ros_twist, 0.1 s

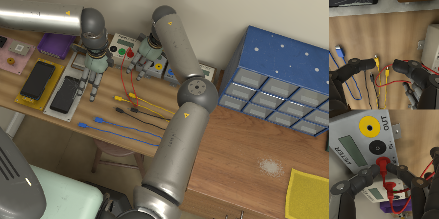R 681 -52 68, 4 26 -97, -98 18 1, 8, tips 0 -16 143, 23 78 145, 0 11 147, -23 77 145. L 546 61 107, -1 0 -100, 99 -14 -1, 24, tips 0 22 129, 23 -103 129, 0 -20 130, -23 -102 129. Base. Camera 76 -232 1126, 38 4 -92, 31 -95 9

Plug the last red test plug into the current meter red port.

right_twist: {linear: {x: 0.003, y: 0.002, z: 0.074}, angular: {x: 0.00, y: 0.00, z: 0.00}}
right_gripper: {position: 0.008}
right_thumb: {thumb_x: 0.000, thumb_y: -0.011, thumb_z: -0.006}
right_index: {index_x: 0.000, index_y: 0.000, index_z: 0.000}
right_middle: {middle_x: 0.000, middle_y: 0.010, middle_z: 0.005}
right_ring: {ring_x: 0.000, ring_y: 0.000, ring_z: 0.000}
left_twist: {linear: {x: 0.000, y: 0.000, z: 0.000}, angular: {x: 0.00, y: 0.00, z: 0.00}}
left_gripper: {position: 0.024}
left_thumb: {thumb_x: 0.000, thumb_y: 0.000, thumb_z: 0.000}
left_index: {index_x: 0.000, index_y: 0.000, index_z: 0.000}
left_middle: {middle_x: 0.000, middle_y: 0.000, middle_z: 0.000}
left_ring: {ring_x: 0.000, ring_y: 0.000, ring_z: 0.000}
cmd_vel: {linear: {x: 0.000, y: 0.000}, angular: {z: 0.00}}
